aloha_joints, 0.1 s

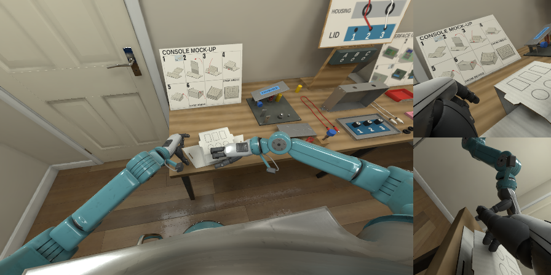R joints 24 55 -48 115 86 -33 -62, 392 -128 858, 30 30 -90, 9 94 34, 0, tips 64 96 80, 23 80 105, 5 84 111. L joints 24 27 -50 116 6 -54 60, 447 15 872, 15 -45 -88, -96 15 -24, 75, tips 16 14 122, 15 -107 123, 6 -44 77. Torso joints 326. Base. Head -10 54. Camera 133 -13 1373, 58 -10 -81, -17 -99 0
[0.410, 0.464, -0.874, 2.033, 0.103, -0.942, 1.039, 0.78, 0.016, 0.014, 0.122, 0.015, -0.107, 0.123, 0.006, -0.044, 0.077, 0.422, 0.958, -0.833, 2.010, 1.503, -0.575, -1.079, 0.00, 0.064, 0.096, 0.080, 0.023, 0.080, 0.105, 0.005, 0.084, 0.111, 0.326, 0.000, 0.000, 0.000, -0.173, 0.942]

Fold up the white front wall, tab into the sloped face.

[0.410, 0.464, -0.874, 2.033, 0.103, -0.942, 1.038, 0.75, 0.015, 0.012, 0.123, 0.015, -0.105, 0.124, 0.006, -0.043, 0.075, 0.422, 0.958, -0.833, 2.009, 1.503, -0.575, -1.079, 0.00, 0.064, 0.096, 0.079, 0.023, 0.080, 0.105, 0.005, 0.084, 0.111, 0.326, 0.000, 0.000, 0.000, -0.172, 0.942]
